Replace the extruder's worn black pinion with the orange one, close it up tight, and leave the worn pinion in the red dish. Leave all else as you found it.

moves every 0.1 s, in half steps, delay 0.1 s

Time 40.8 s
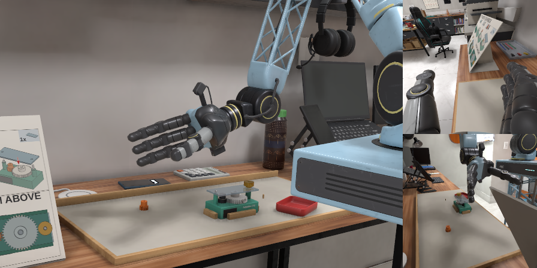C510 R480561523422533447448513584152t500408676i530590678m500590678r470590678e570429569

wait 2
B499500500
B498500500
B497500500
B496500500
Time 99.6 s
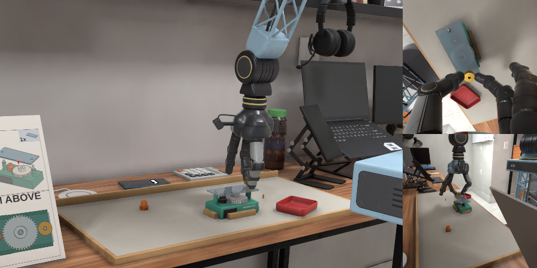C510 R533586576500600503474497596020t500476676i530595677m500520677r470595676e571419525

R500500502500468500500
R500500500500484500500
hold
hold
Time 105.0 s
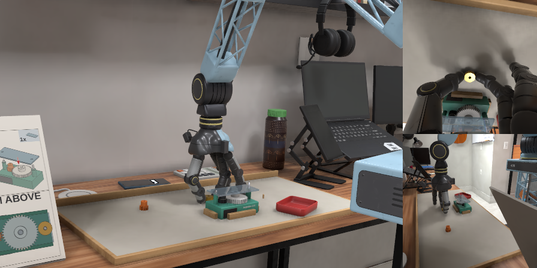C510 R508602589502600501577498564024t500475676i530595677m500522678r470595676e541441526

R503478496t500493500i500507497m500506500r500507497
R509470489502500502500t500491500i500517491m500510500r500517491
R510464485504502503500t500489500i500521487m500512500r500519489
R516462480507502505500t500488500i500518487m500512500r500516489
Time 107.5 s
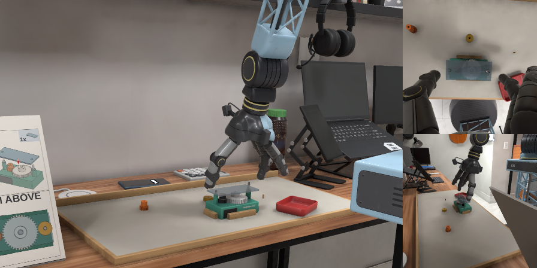C510 R525585566485596525581497558134t500420676i530622659m500578678r470624657e563416508

R495530509
R497522504
R499514504
R500506502
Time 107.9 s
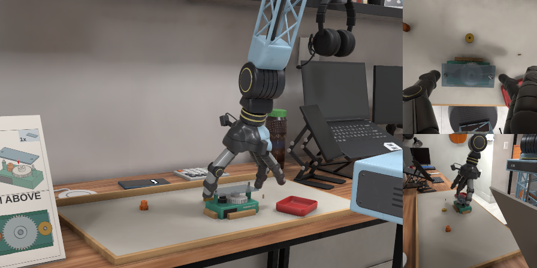C510 R524591568485596525581497559134t500420676i530622659m500578678r470624657e561418512

hold
hold
Rt500502500i500502498m500499500
Rt500506500m500495500
Rt500509500m500492500
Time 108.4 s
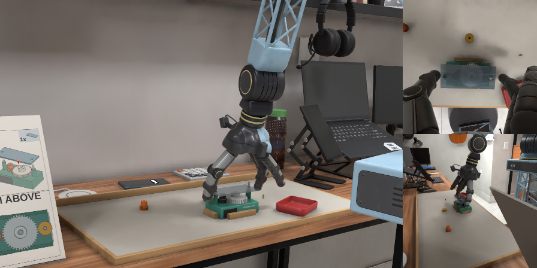C510 R524592568485596525581497559133t500421676i530622660m500577678r470624657e561419513

Ri500503497m500495500
Rt500501501i500502498m500496501r500499502
Rt500506502i500499500m500489502r500495504
Rt500513502i500496503m500479502r500493506
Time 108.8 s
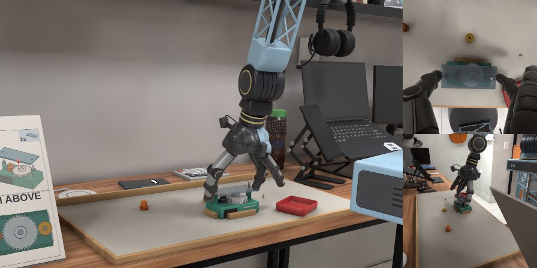C510 R524592568485596525581497559122t500425676i530620661m500570679r470624657e560419513

R500500500t500515502i500494505m500479502r500492506
Rt500518501i500495504m500476500r500492506
R500498500t500518501i500496502r500492506
R500496500i500497502r500492505
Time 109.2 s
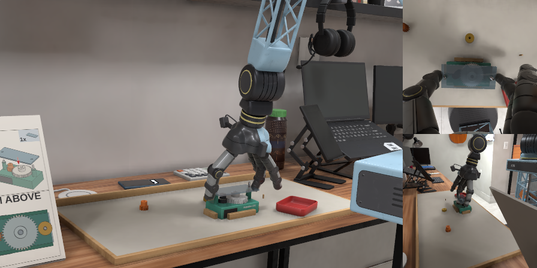C510 R524591568485596525581497559118t500427677i530612668m500568679r470614665e561419513

R500494500i500497502m500475500r500492505
R500490500i500494504r500492505
R502486500i500496503r500492505
R502484500i500498501r500492504
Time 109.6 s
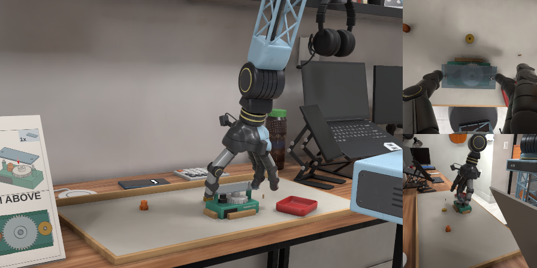C510 R524590568485596525581497559118t500427676i530605672m500568679r470603672e561418511

R500480500i500501499r500492504
R500478500
R500474502i500498501r500496502
R495472507
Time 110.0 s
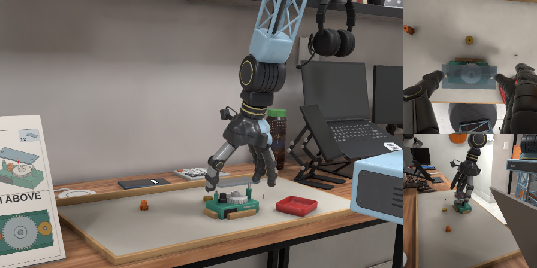C510 R524586568485596525581497559117t500428676i530606671m500569679r470596676e563416509

R484470520i500496502
R476476533
R464500549i500497501
R457526558i500497501
